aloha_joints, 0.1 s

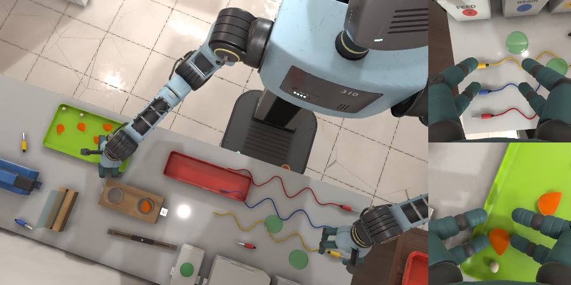R joints -4 19 24 98 -1 -81 137, 400 -543 8, 18 -43 -88, -92 -39 0, 24, tips 19 -20 109, 19 20 109, -19 20 109, -19 -20 109. L joints 25 50 -36 130 -138 94 -43, 439 199 146, 37 -4 -93, -9 -100 0, 53, tips 18 35 131, 19 -34 131, -19 -34 131, -19 35 131. Torso joints 742. Base. Camera 453 -163 1136, -19 -5 -98, -32 95 1
[0.433, 0.875, -0.633, 2.268, -2.410, 1.634, -0.748, 0.48, 0.018, 0.035, 0.131, 0.019, -0.034, 0.131, -0.019, -0.034, 0.131, -0.019, 0.035, 0.131, -0.077, 0.332, 0.412, 1.703, -0.016, -1.420, 2.389, 0.22, 0.019, -0.020, 0.109, 0.019, 0.020, 0.109, -0.019, 0.020, 0.109, -0.019, -0.020, 0.109, 0.742, 0.000, 0.000, 0.000]

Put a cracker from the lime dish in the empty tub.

[0.434, 0.874, -0.633, 2.267, -2.410, 1.635, -0.748, 0.48, 0.018, 0.035, 0.131, 0.019, -0.035, 0.131, -0.019, -0.034, 0.131, -0.019, 0.035, 0.131, -0.081, 0.329, 0.413, 1.708, -0.020, -1.409, 2.394, 0.17, 0.019, -0.015, 0.109, 0.019, 0.015, 0.109, -0.019, 0.015, 0.109, -0.019, -0.016, 0.110, 0.742, 0.000, 0.000, 0.000]
